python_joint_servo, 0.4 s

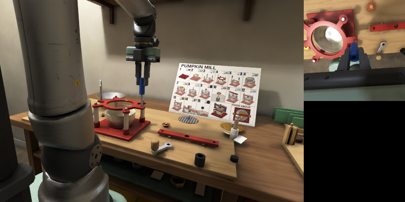R joints -10 -12 -9 115 -2 77 1, 360 -3 1018, 0 0 -100, 0 -100 0, 18. Torso joints 358. Base. Camera -199 -274 1117, 89 37 -26, 39 -92 5
arm.servo_j([-0.167, -0.203, -0.151, 2.005, -0.027, 1.337, 0.024])
arm.gripper.move(0.018)
torso.move(0.358)
base.move(0.000, 0.000, 0.000)

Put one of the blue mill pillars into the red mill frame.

arm.servo_j([-0.164, -0.183, -0.153, 2.099, -0.026, 1.222, 0.020])
arm.gripper.move(0.000)
